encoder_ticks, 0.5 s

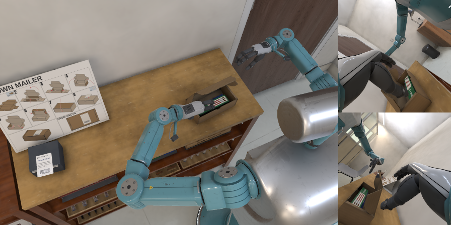R joints 62 31 -33 62 126 -85 -75, 554 -142 998, -6 72 -69, -1 69 72, 85, tips 15 -3 124, 21 97 125, 4 97 126. L joints 54 63 -54 114 129 -44 -78, 430 125 959, 19 -55 -81, 10 84 -54, 85, tips 15 3 124, 21 -97 125, 4 -97 125. Torso joints 266. Base. Camera -40 516 1964, 45 -23 -87, -40 -91 3
2756,2395,1677,2750,3486,1082,1191,85,15,-3,124,21,97,125,4,97,126,2661,2760,1433,3350,3518,1544,1160,85,15,3,124,21,-97,125,4,-97,125,266,0,0,2048

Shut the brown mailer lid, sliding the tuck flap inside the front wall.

2755,2395,1677,2749,3486,1081,1190,86,15,-3,124,21,97,125,4,97,126,2744,2610,1492,3009,3628,1274,1093,84,16,2,125,21,-97,125,4,-96,125,266,0,0,2048
